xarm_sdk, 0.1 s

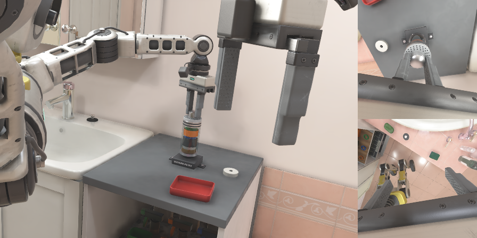R 310 -348 364, 0 0 -100, 0 -100 0, 110. L 564 330 175, 0 0 -100, -37 93 0, 29. Base. Camera 96 -659 453, 38 89 -27, 93 -36 11
right.set_servo_cartesian([310.2, -347.5, 363.5, -180.0, 0.0, 0.0])
right.set_gripper_position(850)
left.set_servo_cartesian([564.4, 329.8, 174.7, 179.9, 0.1, -158.4])
left.set_gripper_position(221)
base.move(0.0, 0.0, 0.0)

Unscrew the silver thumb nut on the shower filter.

right.set_servo_cartesian([310.0, -347.4, 363.6, -180.0, 0.0, 0.0])
left.set_servo_cartesian([563.5, 329.5, 174.7, 179.9, 0.2, -129.7])
left.set_gripper_position(6)
